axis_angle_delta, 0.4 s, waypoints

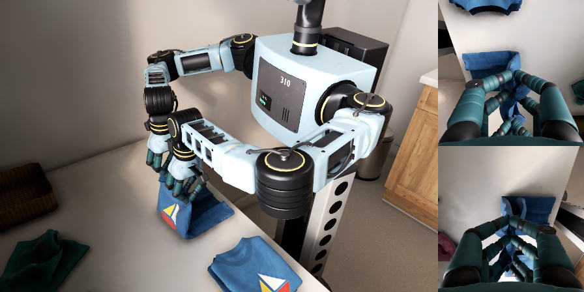R 406 -93 168, -2 4 -100, -98 -21 1, 0, tips 19 -10 129, 19 5 128, -19 7 128, -19 -8 129. L 389 9 155, 1 -3 -100, 99 14 0, 0, tips 19 11 129, 19 -5 127, -19 -8 129, -19 8 129. Base. Camera 629 626 759, -40 -73 -56, -89 46 3

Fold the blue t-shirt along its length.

right position: 4.9 0.9 -0.5; rotation: -0.05 -0.01 -1.00 4.2; gripper: 0.1; thumb: 0.0 1.6 -0.8; index: 0.0 -2.4 -1.6; middle: 0.0 -2.6 -1.6; ring: 0.0 2.6 -1.6
left position: 4.4 0.8 -0.6; rotation: -0.01 0.03 1.00 4.1; thumb: 0.0 -1.7 -0.9; index: 0.0 2.4 -1.5; middle: 0.0 2.7 -1.7; ring: 0.0 -2.7 -1.7
base: 0.0 0.0 0.0
